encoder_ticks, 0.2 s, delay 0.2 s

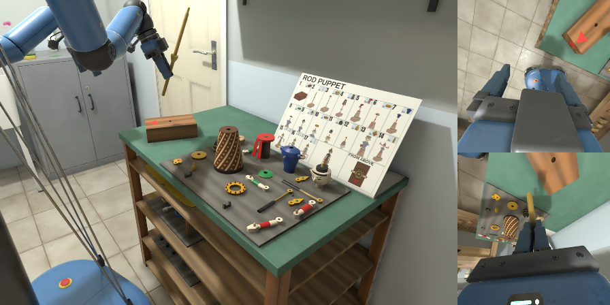R joints -29 19 92 -26 -110 83, 527 -77 270, 18 -37 -91, 89 45 0, 11. L joints 4 -7 126 3 -105 -9, 424 232 265, 25 -3 -97, -9 -100 0, 94. Torso joints 831. Base. Camera -265 -873 520, 74 50 -45, 56 -83 0
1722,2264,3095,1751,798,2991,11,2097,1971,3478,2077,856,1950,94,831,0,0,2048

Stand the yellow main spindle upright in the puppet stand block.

1628,2351,2991,1587,846,2942,0,2097,1971,3478,2078,856,1950,94,831,0,0,2048
